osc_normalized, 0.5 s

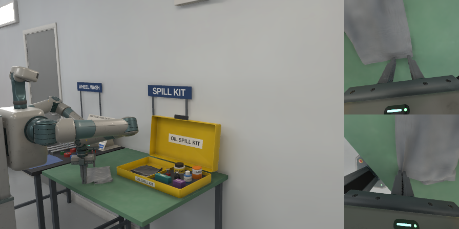R 371 -28 14, 0 0 -100, 75 -67 0, 2. L 550 185 24, 0 0 -100, -75 66 0, 38. Base. Camera -503 -1559 697, 73 66 -16, 67 -74 -1

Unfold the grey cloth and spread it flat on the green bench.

[0.000, 0.000, 0.000, 0.000, 0.000, 0.000, 1.00, -0.069, -0.011, -0.069, 0.005, -0.002, 0.001, 0.40, 0.000, 0.000, 0.000]
